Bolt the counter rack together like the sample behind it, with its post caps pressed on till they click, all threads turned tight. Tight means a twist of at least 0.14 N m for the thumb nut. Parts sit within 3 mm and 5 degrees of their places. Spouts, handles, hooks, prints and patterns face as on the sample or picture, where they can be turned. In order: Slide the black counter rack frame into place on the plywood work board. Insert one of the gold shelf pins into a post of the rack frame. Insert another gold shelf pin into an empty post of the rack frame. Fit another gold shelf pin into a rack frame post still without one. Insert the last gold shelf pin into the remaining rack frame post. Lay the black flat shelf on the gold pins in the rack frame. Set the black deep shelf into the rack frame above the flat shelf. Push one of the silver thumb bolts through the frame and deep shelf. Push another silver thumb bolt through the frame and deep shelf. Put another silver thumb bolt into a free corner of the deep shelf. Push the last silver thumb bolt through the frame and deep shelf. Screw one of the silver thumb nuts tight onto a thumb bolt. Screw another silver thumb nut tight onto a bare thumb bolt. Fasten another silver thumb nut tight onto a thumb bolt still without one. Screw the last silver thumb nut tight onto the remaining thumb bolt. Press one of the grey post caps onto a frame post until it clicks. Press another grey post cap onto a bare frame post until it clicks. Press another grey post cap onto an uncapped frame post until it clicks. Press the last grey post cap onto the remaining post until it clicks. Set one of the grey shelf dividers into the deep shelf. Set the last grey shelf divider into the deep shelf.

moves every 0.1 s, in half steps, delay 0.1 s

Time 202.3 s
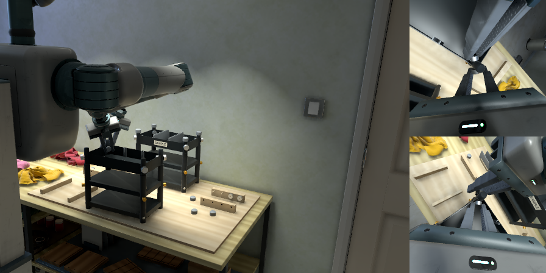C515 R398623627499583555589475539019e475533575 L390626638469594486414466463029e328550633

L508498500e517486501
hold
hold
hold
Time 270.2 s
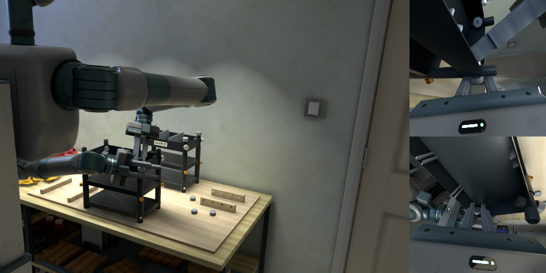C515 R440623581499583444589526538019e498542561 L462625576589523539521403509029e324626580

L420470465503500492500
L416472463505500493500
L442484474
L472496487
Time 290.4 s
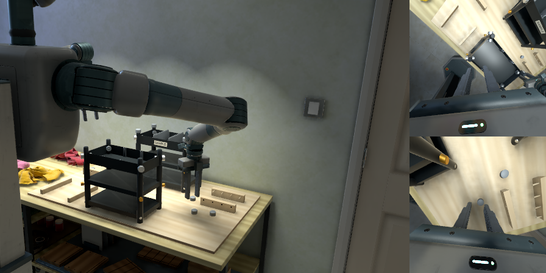C515 R495664599499600499582501558037e523554530 L384584605509600502587491549034e304535633

R508544500 L372564582500498508500
R504518499 L376570577500498508500
R499504499 L377576573
L379582569500498506500
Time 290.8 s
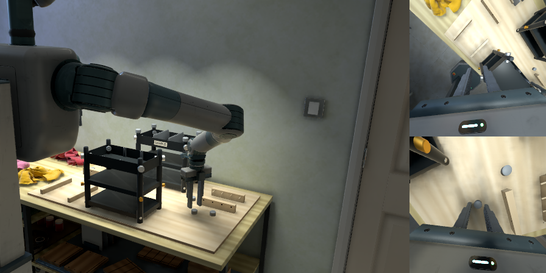C515 R497672599499600500581501558037e521561530 L361596620504600501587496549034e278541624

L382590563500498506500
L385596558
L390600551501500504500
L397598541
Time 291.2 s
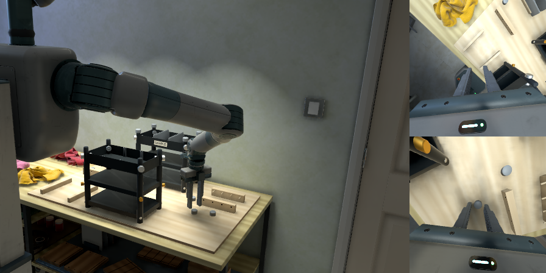C515 R496672599499600500582501558037e521561530 L338614632501600499586499550034e255546608

L418582528
L440560517
L467532508
hold
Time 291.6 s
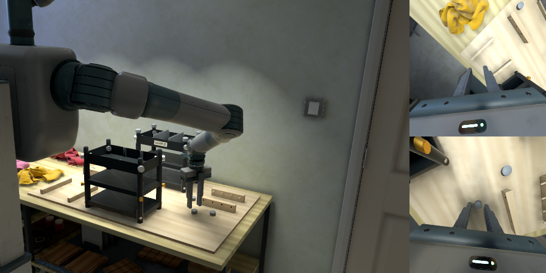C515 R496672599500600500582501558037e521561530 L326626636500600500587500550034e249547602

hold
hold
hold
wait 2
R501498499 L502496496
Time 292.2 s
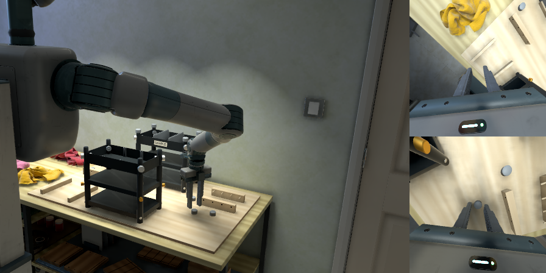C515 R496672599500600500582501558037e521561530 L325627636500600500587500550034e248547601

hold
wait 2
R500512497
R502526496
R502536496
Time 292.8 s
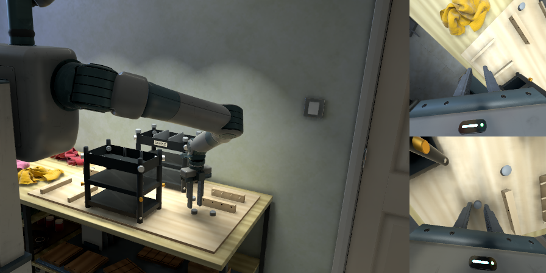C515 R497672600500600500582501558037e521561530 L325627636500600500587500550034e248547601

R500536497
R501524499501502499500
R501510499501502499462
hold
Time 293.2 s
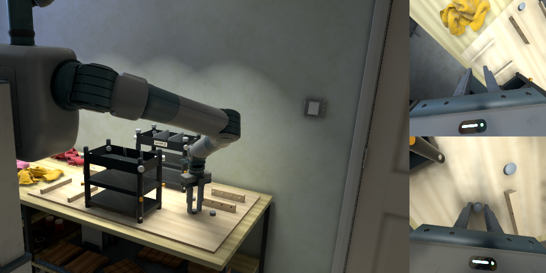C515 R497679600500600500582500557037e519565531 L325627636500600500587500550034e248547601

hold
hold
R500496497
R500488497
R500476497e504484502
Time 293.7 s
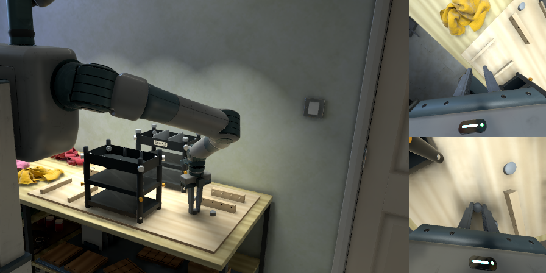C515 R497679600500600500582500557025e519565531 L325627636500600500587500550034e248547601

R500466497e505480503
R499458496e508474500
R488438492e514464495
R471416486e519454491
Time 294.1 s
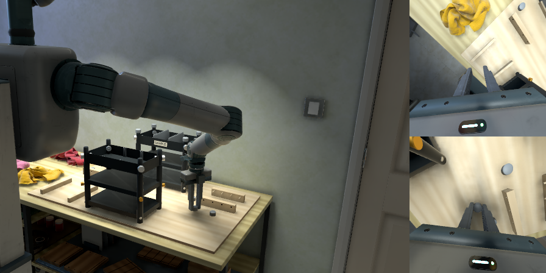C515 R497674599500600500582500557025e520562530 L325627636500600500587500550034e248547601

R446392476e522442488
R427378466e520438490 L500496497
R410374460e514436498
R405374457
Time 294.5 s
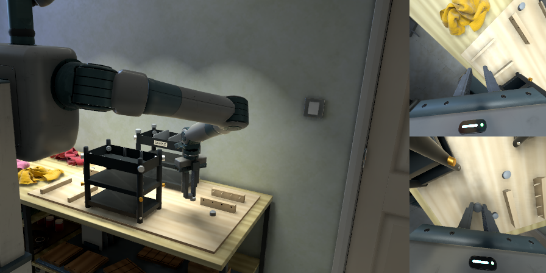C515 R489657596500600501582499557025e525552528 L325627636500600500587500550034e248547601

R400374455
R401376452
R399378451
R398380449e487438530
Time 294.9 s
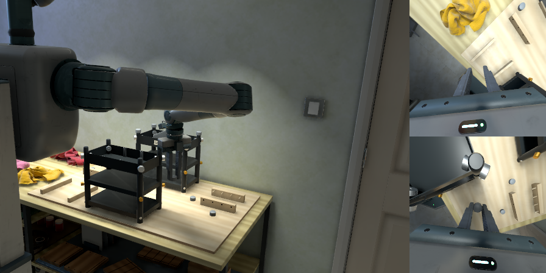C515 R470632588501600501582499557025e526539529 L325627636500600500587500550034e248547602

R395382449e479434540 Le503500503
R396388451e473438545
R408412454e471450545
R423440462
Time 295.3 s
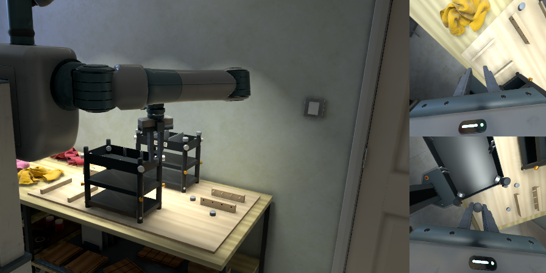C515 R454614580500600501582499557025e523530533 L325627636500600500587500550034e248547602

R446474473
R467502481
R485510489
hold
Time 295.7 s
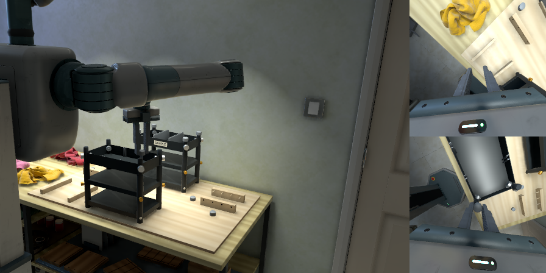C515 R443607575500600500582500557025e519526539 L325627636500600500587500550034e248547602

hold
hold
hold
R500508497499498501500
R501516499
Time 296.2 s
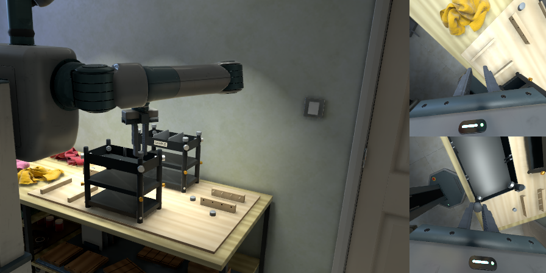C515 R443608574500600500582500557025e519527540 L325627636500600500587500550034e248547602

R501520499
R501520499
R500518497
R500518497
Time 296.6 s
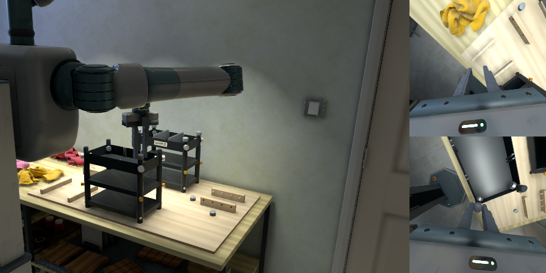C515 R443612575499600499582501558025e519529540 L325627636500600500587500550034e248547602

R500518497
R500520497
R500526497
R502532496
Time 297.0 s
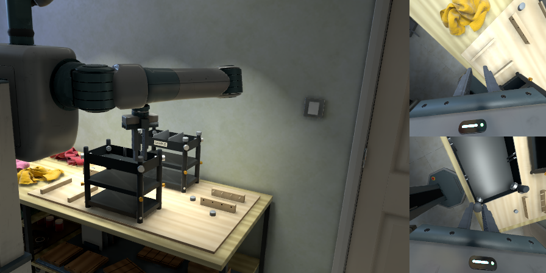C515 R443613575500600500582500558025e519531540 L325627636500600500587500550034e248547602

hold
R502530496
hold
hold
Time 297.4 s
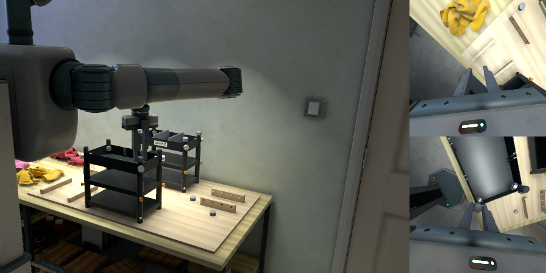C515 R443614575500600500582500558025e519531540 L325627636500600500587500550034e248547602

hold
R502512496
R502500496
R502498496
R502498496500500500510
